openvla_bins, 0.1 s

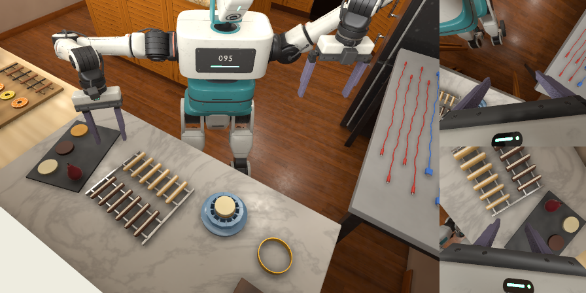R -357 -29 851, 2 80 60, -97 17 -19, 70. L 312 -164 775, -5 63 77, 100 -1 7, 128. Base. Camera 1618, 5 -63 -77

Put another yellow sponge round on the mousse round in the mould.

108 118 135 127 131 132 140 128 128 128 128 128 128 255 128 128 128
